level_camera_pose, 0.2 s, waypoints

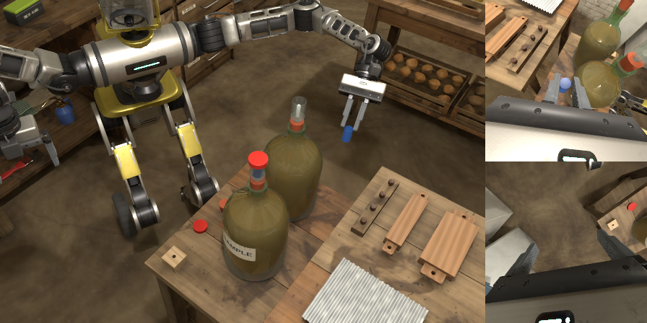R -471 738 637, 0 100 0, 90 0 44, 110. L 278 799 839, -32 63 -70, -91 0 41, 22. Base. Camera 1116, 0 75 66, 100 0 0
R382685409500600500590500544110 L569700460468563430409500541022 B500500500

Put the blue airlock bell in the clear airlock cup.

L566687459468563430409500542001
